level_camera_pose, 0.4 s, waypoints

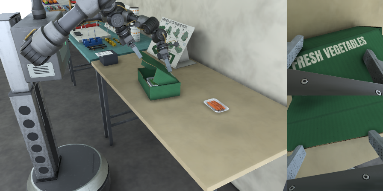R -52 459 1299, 47 87 13, 27 0 -96, 110. L 135 594 1355, 28 86 -44, -13 -42 -90, 105. Base. Camera 1517, -2 49 87, 100 3 0
R487615575547587513527500404110 L534649589528586456487458410105 B500500500

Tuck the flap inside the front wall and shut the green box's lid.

R485625574559579516526500404110
